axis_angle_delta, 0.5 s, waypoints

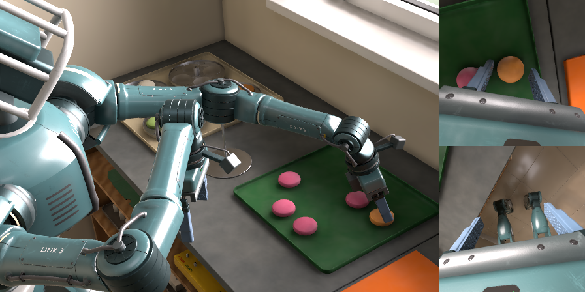R 352 -1 994, 0 0 -100, 0 -100 0, 110. L 692 287 805, 33 8 -94, 27 -96 1, 64. Base. Camera 668 -983 1824, -21 81 -55, 98 19 -9

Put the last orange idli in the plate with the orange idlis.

right position: 0.0 0.0 0.0
left position: 0.0 0.0 -1.9; rotation: 0.47 0.85 -0.24 0.1
base: 0.0 0.0 0.0
